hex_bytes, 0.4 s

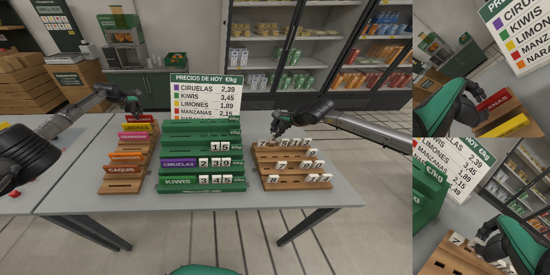R 302 405 475, -2 100 8, 1 -8 100, 7, tips 15 35 124, 23 58 125, 6 57 125, -10 40 59, -21 40 54. L -358 404 629, 1 100 7, 3 7 -100, 22, tips 15 -28 124, 24 -66 126, 7 -65 125, -10 -40 66, -22 -39 60. Base. Head 6 38. Camera 544, 0 67 74, 100 1 0

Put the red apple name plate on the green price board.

B4F79759F800800800FFF80080080080080080080080080080180A7F27FC80D7EE800800800800800800C4B800800800800800800800800800800800800800800800800800800800800
